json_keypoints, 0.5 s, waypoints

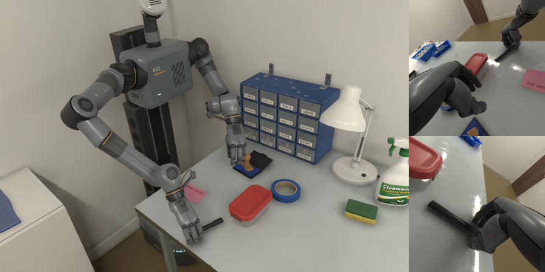R 576 -353 17, 1 5 -100, 94 -34 -1, 34, tips 17 22 123, 26 72 125, 6 72 125, -15 72 121. L 514 -58 130, -6 -11 -99, -86 52 0, 34, tips 17 -22 124, 26 -71 125, 6 -72 125, -13 -40 67. Camera 1168 -799 850, -63 58 -52, 72 69 -10
{"right": {"points": [574.8, -359.1, 136.7, 550.7, -343.8, 17.1, 601.3, -362.2, 16.6], "thumb": [16.9, 21.7, 123.4], "index": [25.8, 72.0, 124.7], "middle": [5.6, 72.1, 124.5], "ring": [-14.8, 72.2, 121.2]}, "left": {"points": [521.4, -45.2, 248.6, 490.9, -44.6, 129.5, 536.9, -72.2, 129.6], "thumb": [16.7, -21.5, 123.6], "index": [25.7, -71.5, 125.0], "middle": [5.6, -72.0, 124.6], "ring": [-13.1, -40.5, 66.6]}}

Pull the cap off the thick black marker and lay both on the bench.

{"right": {"points": [574.4, -358.8, 136.3, 555.0, -344.9, 16.6, 596.5, -360.3, 16.3], "thumb": [16.9, 25.7, 123.4], "index": [25.7, 66.1, 124.7], "middle": [5.6, 66.0, 124.6], "ring": [-14.2, 64.6, 121.2]}, "left": {"points": [522.0, -45.8, 248.7, 491.4, -45.1, 129.5, 537.6, -72.9, 129.7], "thumb": [16.8, -21.2, 124.2], "index": [25.9, -72.3, 124.5], "middle": [5.6, -71.8, 124.6], "ring": [-13.3, -40.7, 66.8]}}
